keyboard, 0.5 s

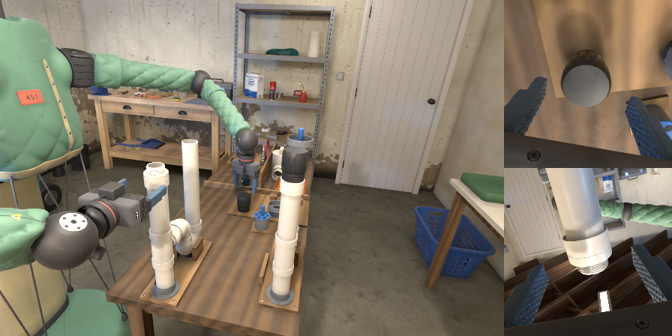R -229 294 578, 22 4 98, -98 0 22, 86. L -3 541 1103, 0 100 0, 84 0 -54, 82. Base. Camera 655, 2 38 93, 100 -5 0

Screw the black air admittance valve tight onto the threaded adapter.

R> d9 f4 w43 L> f44 w1
